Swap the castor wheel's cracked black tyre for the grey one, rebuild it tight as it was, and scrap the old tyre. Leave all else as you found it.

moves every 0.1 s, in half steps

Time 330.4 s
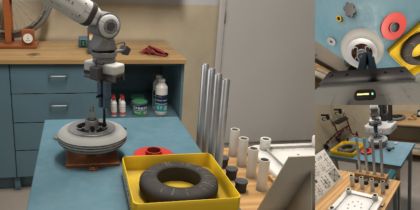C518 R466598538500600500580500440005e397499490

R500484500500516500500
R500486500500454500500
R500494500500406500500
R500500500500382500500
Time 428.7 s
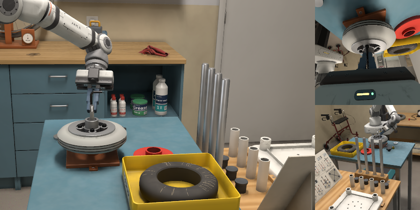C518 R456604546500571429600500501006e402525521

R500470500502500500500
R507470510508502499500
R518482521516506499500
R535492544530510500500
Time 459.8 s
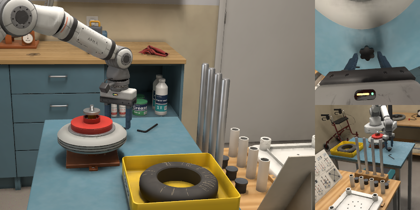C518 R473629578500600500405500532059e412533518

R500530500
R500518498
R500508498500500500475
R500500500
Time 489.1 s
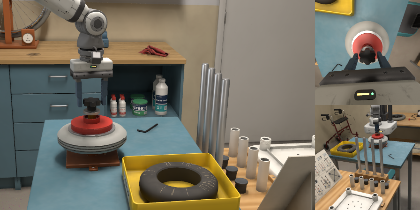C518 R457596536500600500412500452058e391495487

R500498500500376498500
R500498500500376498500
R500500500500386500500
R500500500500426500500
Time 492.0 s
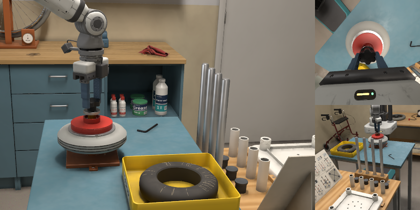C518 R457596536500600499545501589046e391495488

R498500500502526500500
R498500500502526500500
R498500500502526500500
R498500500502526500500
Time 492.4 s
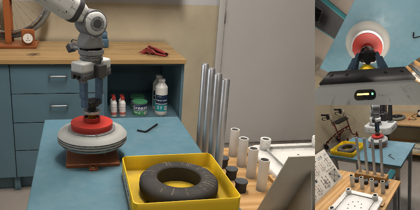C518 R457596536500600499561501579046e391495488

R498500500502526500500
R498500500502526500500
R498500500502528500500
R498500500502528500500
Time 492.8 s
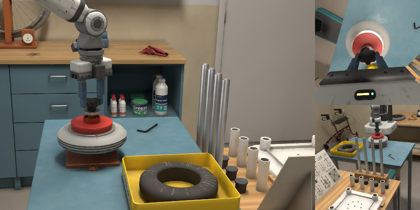C518 R457596536500600499574501567046e391495488

R498500500502526500500
R498500500502520500500
R500500500500496500500
hold
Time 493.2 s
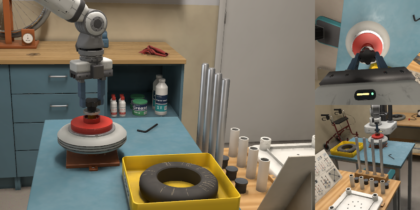C518 R457596536500600499581500559046e391495488

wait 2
R500500500500498500500
R500500500500498500514
hold
R500496500
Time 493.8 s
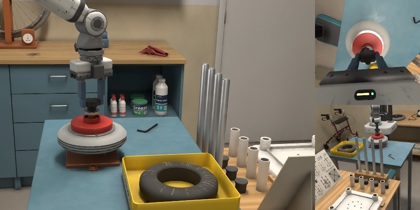C518 R457597536500600499579501561050e391495488

R500474500
R500450500500496498464
R500438502502482498500
R500442506502464500500
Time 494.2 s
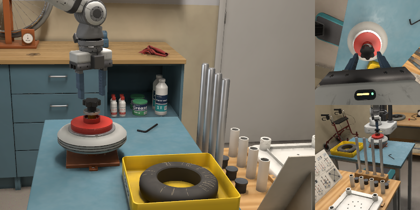C518 R458588537501600500576500565052e388493486

R505458512500432502500
R507472516498406500500
R509486517500392500500
R511494517500388500500
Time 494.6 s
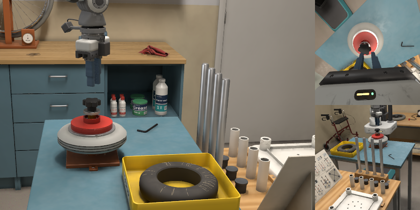C518 R459582539500600500527500596023e388493486

R513500517500386500500
R517500519498386500500
R520498523496388504500
R524500526494388506500
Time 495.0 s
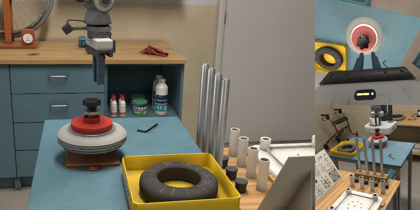C518 R462581543499600499449501586023e392497490

R529500534491388509500
R531500540485390509500
R536498549477392508500
R540498559468392506500
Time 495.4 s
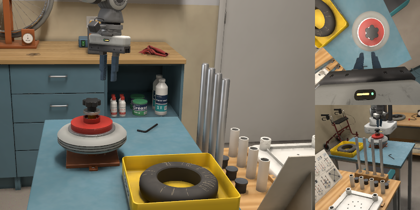C518 R469581551497599486403501524023e400507500

R543498567460396499500
R546498577453400491500
R549496587448406480500
R551496592446412470500
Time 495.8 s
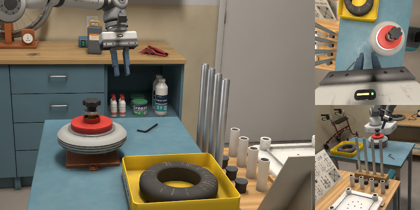C518 R479581567521590461411500454023e405527520

R547498587451424464500
R540504579459438461500
R535532566469450462500
R528568556477460466500
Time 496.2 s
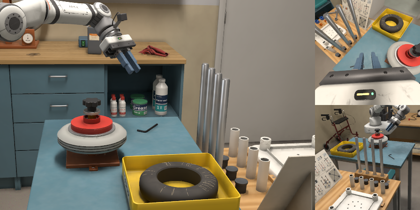C518 R487583583560566455441499419023e400539532

R521602541486470473500
R514622529493478482500
R509634517495486488500
R507634512497490492500
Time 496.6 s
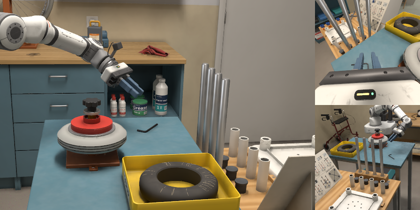C518 R490606590576553462455500411023e399547537

R502622506
R500604502
R500574500
R500548500
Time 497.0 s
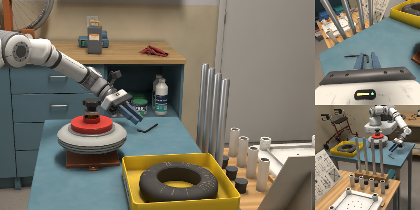C518 R491627591577552464457500410023e400559540

R500520500
R500506500
hold
hold
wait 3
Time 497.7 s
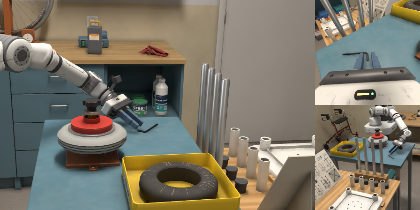C518 R491631591577552464457500409023e401561540

R502502500
R504506500500498498500
R506510500
R504510500
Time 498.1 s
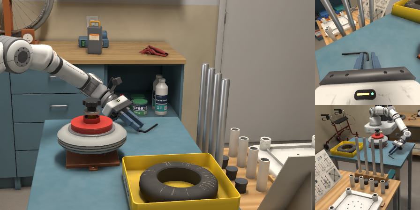C518 R491632591578551464458500409023e401562540

R502510500
R500510500
R500510500
R500512500
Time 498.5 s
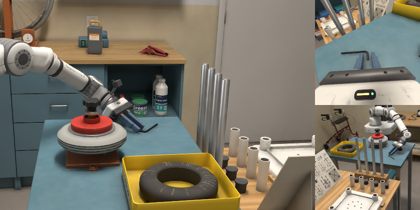C518 R492634591578551464458501409023e401564541

R500500500
hold
hold
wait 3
R500500500500500500478
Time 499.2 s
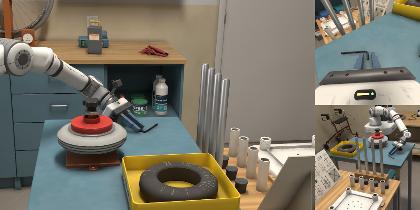C518 R492634591578551464458500409023e401564541

hold
hold
R500500500
hold
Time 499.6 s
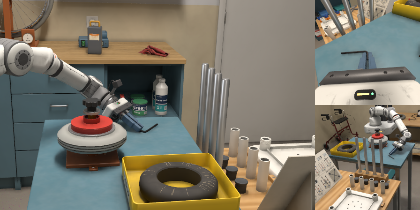C518 R492634591578551464458500409006e401564541

hold
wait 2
R498486498502502506500
R494474498505502514500
R486468497514506529500
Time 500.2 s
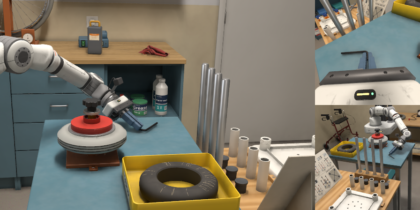C518 R491632591576555464458500409005e401561540

R478474496521512545500
R473476494528514552500
R471478494532514556500
R473478492534514556500
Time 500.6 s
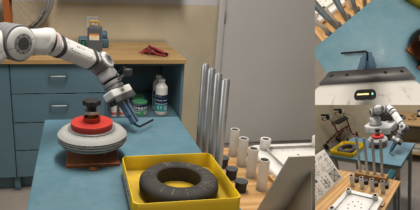C518 R486627589549582471450500414005e405551534

R475480492534516556500
R477484492536516555500
R479488492538514553500
R485494491540514551500
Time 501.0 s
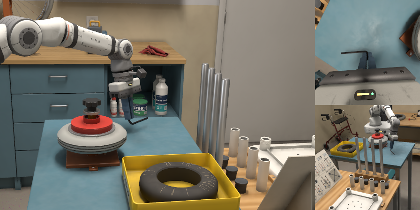C518 R481624588512599492440500420005e413546526

R491500493540514551500
R496508494542514551500
R498512494544514549500
R498512494544514549500
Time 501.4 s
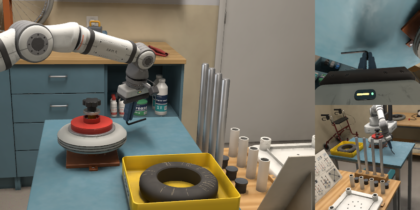C518 R480625587478595521432501426005e423549517

R497514492544512547500
R500516494545512545500
R498516494545512541500
R498518494532510530500
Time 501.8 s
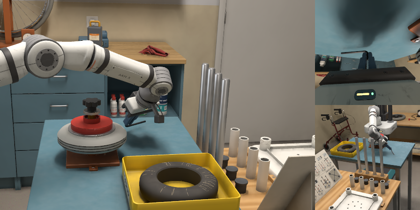C518 R480627586454573551426500433005e431557509

R498520496517506517500
R498512500506502506500
hold
R500500500
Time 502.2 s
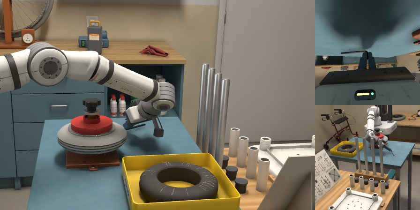C518 R480630585450565558424500435005e433560507

hold
hold
R500504500
R500508500
R498512500
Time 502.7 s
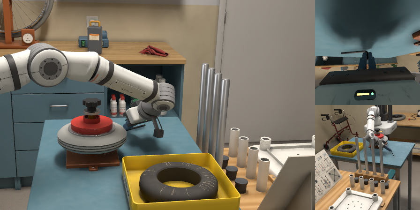C518 R479631585450565558424500435005e433561507

R498512500
R500512498500500502515
R500498500500500500500
hold
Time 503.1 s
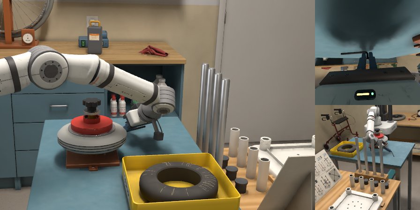C518 R480633585450564558424500435013e434562507

R498492502
hold
hold
hold
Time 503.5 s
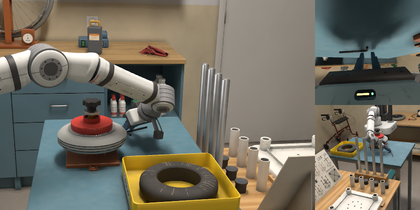C518 R479632585450565558424500435020e434561507

R500478500
R500456502498504500503
R500442504496516498500
R503442508494530496500
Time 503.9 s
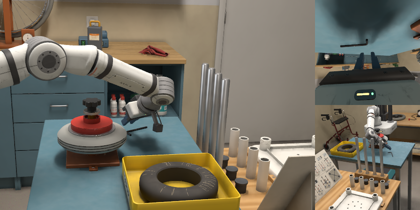C518 R480625586453565559421500438023e432554506

R505452510494542494500
R507468512492550495500
R509480511490552495500
R509488513490552497500
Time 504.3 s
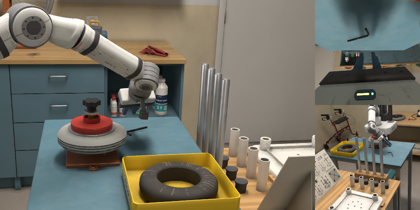C518 R481618588477571567405500467023e424534504

R509492513490552497500
R509496511488554499500
R509496511488554499500
R509500511488552501500
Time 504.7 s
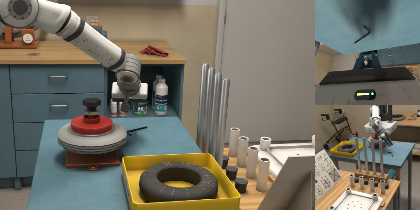C518 R483617590504576565400500505023e416524506

R509502511488552501500
R509506509488552503500
R509510509488552505500
R509512509490552505500
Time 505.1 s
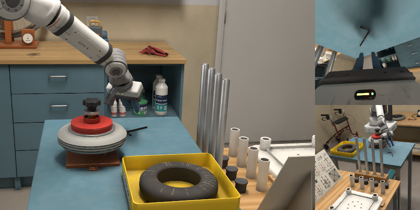C518 R485618592524581553409500541023e410522510

R509518509490552505500
R507524508492552507500
R508540505492546507500
R508554503494538506500
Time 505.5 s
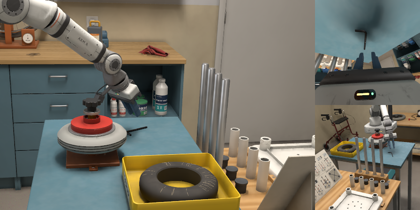C518 R486622594536585539426500567023e408526516

R506552504496524504500
R502540500498512502500
R500522498
hold
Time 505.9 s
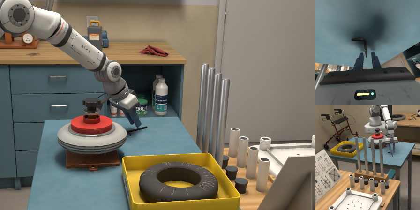C518 R487632595539587532436500577023e409531520

hold
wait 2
R500500500
R502504498500502500500
R506508496500504500500
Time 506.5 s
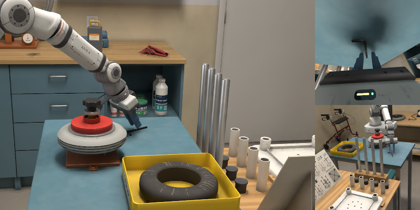C518 R487632594539587531437500577023e410531520

R506510496500504500500
R504510498
R500510500
R500512500
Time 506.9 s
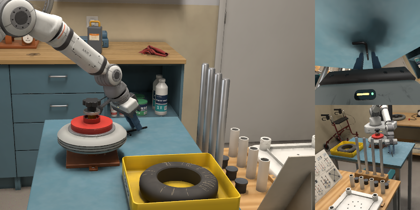C518 R488635594539587531438500578023e410533520

R500512500
R500512500
R500500500
hold
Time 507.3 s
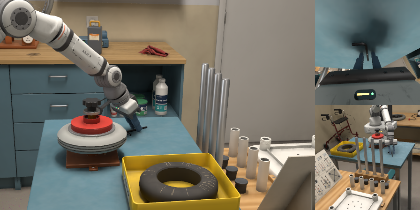C518 R488635594539587531438500578023e411533520

hold
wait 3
R500500500500500500477
hold
hold
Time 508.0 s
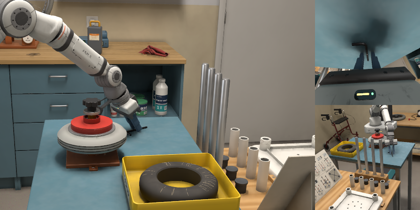C518 R488635594539587531438500578016e410533520

R500500498
hold
hold
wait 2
R500486502
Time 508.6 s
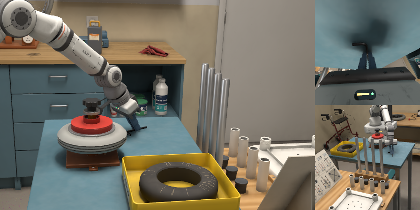C518 R488635594539587531438500578006e410533520

R504474504500498500500
R519470511500486500500
R537480517500472500500
R556490528500456500500
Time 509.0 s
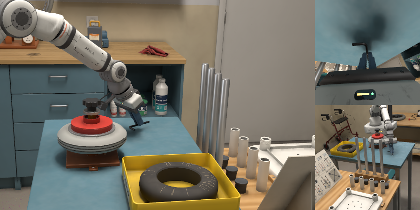C518 R492631596536587534431501572006e412534519

R563496533500450500500
R552500528502454498500
R538504521502466498500
R521510510502482498500
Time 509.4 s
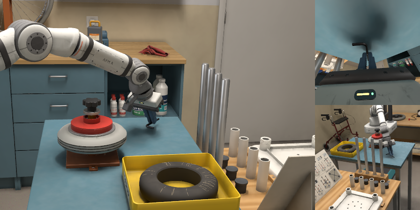C518 R502631602524587544412501548006e421549519

R508516505
R500512500500498500500
hold
hold
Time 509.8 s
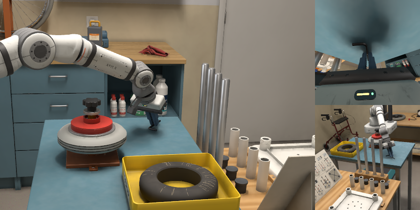C518 R503633602523587545411501545006e422553519

hold
R500500500
R500504500
R500510500
R500512500
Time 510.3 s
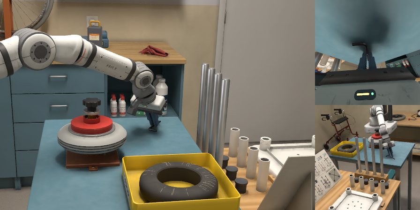C518 R504634602523587545411501545006e423554519

R500512500
R500510500
R500510500500502500514
R500500500500500500500
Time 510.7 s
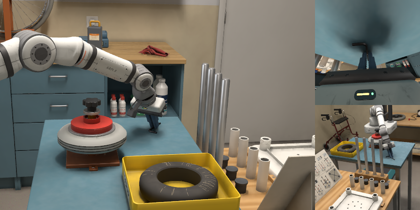C518 R504635602523586545411501545006e423555519

hold
hold
hold
hold
hold
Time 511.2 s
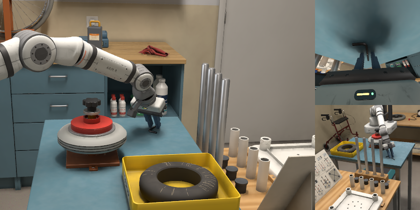C518 R504635602523586545411501545020e423554519

R498478498
R494454494500500500530
R481424487
R468408480498502502500
